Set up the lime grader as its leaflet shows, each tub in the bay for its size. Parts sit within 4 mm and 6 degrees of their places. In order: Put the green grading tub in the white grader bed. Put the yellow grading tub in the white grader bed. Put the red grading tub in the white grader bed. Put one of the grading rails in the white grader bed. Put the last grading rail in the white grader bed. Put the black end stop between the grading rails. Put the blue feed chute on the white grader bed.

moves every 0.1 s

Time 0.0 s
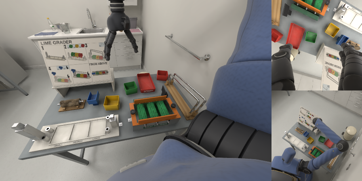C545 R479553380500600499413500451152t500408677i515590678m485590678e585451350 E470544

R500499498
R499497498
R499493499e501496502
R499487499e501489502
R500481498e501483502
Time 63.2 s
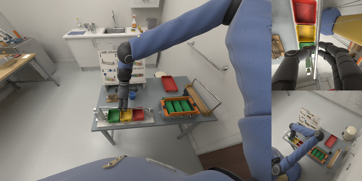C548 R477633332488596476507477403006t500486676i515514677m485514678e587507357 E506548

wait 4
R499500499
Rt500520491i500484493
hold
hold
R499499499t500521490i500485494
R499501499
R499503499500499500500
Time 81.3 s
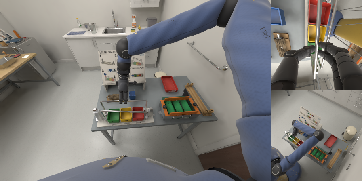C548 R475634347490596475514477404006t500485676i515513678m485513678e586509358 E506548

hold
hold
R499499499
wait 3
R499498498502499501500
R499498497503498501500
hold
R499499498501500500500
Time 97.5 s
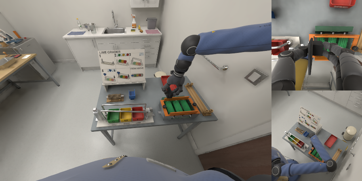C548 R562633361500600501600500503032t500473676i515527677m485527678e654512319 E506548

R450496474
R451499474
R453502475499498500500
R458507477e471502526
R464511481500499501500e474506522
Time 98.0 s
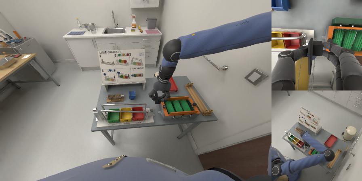C548 R539633350500600500600500506032t500473676i515527677m485527678e636509334 E506548

R473515485e481511518
R482519490e489515514
R490518495
R496515497
R498509499
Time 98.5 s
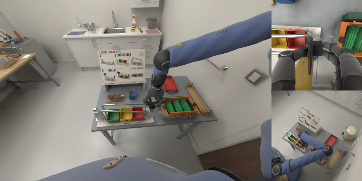C548 R529643344499600500600501506032t500473676i515527677m485527678e628515342 E506548

R499503499
hold
hold
hold
hold
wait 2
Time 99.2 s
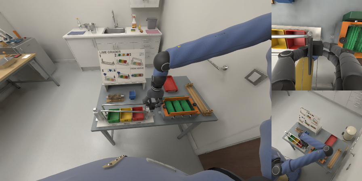C548 R529645344499600500600501507032t500473676i515527677m485527678e628516342 E506548

R498500498500499499500
R497501497
R497502498501499498500
R498503499
R499504499
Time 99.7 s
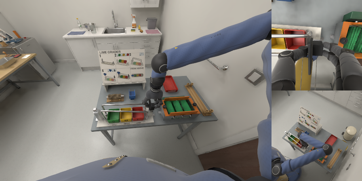C548 R529646344501600501600499508032t500473676i515527677m485527678e625516344 E506548

R500504499
R500504499
R499504499
R499504499
R499503499
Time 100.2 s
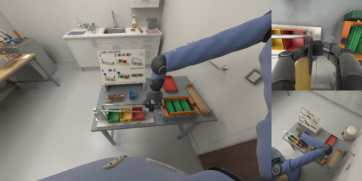C548 R529649344501600501600499508032t500472676i515527677m485527678e625518345 E506548

R499503499
R499504499
R499504499
R499504499
R499504499
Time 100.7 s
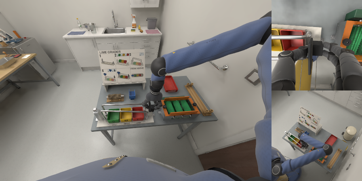C548 R529652344501600501600499508032t500472676i515527677m485527678e625521346 E506548

R499504499
R499504499
R499504499
R499502499
R499502499
hold
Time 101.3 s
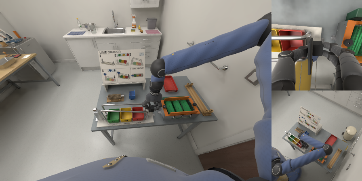C548 R529654344501600501600499508032t500473676i515527677m485527678e625522347 E506548

hold
Rt500510497i500492498m500492498
R499501499t500501500i500499500m500499500
R499500499t500498500i500501500m500501500
Rt500497500i500503500m500503500
R499499499t500497500i500504500m500504500
R498496499t500492500i500508500m500509500
R498489499t500484500i500516500m500516500
R499482499t500484500i500515500m500515500
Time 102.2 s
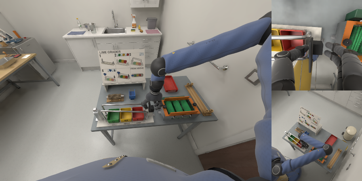C548 R529651344501600501600499508058t500459676i515540678m485540678e625521346 E506548

R499472499
R499464499e508475488
R497456501m500502500e506468486
R493454506e503468487
R482466518e491479498
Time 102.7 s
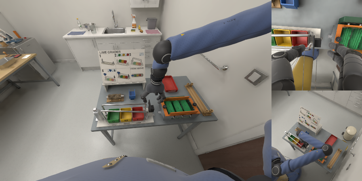C548 R527630346501600502600499508073t500452676i515547678m485547678e626507341 E506548

R471483531499499500500e478492510
R465499538e470503518
R465509539e470509520
R466516537
R467518536
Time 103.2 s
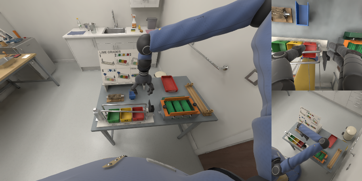C548 R510633366501600500600499509073t500452676i515547678m485547678e610507349 E506548

R468519535501499501500
R469519534
R471519531
R474517528
R478514524501499501500e477510509
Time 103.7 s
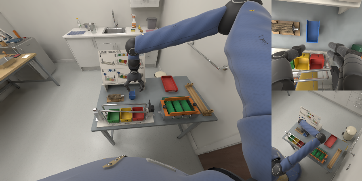C548 R495643383500600499600500510073t500451676i515547678m485547678e593516358 E506548

R481511520e479510508
R485508515e484509506
R489507511e489509505
R493503506
R497500502
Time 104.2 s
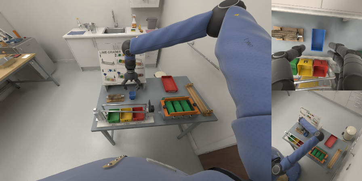C548 R489647390500600500599500511073t500451676i515547678m485547678e585519361 E506548

hold
hold
hold
R500507500500501499500
R501517502500502499500
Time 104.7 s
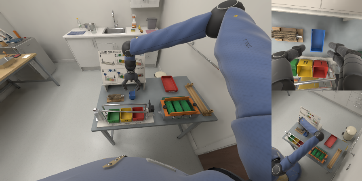C548 R489650391500600500600500510073t500451676i515547678m485547678e585520361 E506548

R501524502500502500500
R501526501
R500525499
R499524498
R499520499
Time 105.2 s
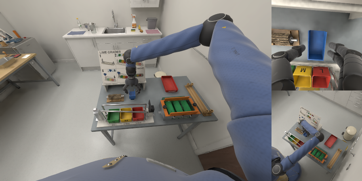C548 R490664391500600500600500508073t500451676i515547678m485547678e584529363 E506548

R499516499
R499512499
R499509499
hold
R499501499
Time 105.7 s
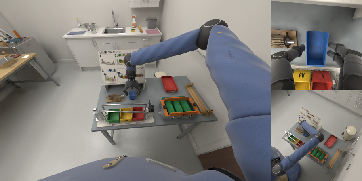C548 R490669391500600500600500508073t500451676i515547678m485547678e583534364 E506548

hold
R499499499
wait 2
Rt500504500i500496500m500496500
Rt500512500i500488500m500488500
Rm500488500
Rt500502500i500499500m500499500
Rt500506499i500496499m500496499
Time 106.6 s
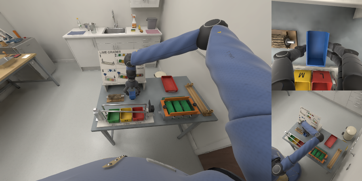C548 R490669391500600500600500508055t500460676i515538678m485538678e583534364 E506548

Rt500515497i500489498m500490498
R499497499t500522494i500483496m500483496
R498489498500501499500t500520495
R497479497500502499500t500521494i500482496m500482496
R491469493500505500500
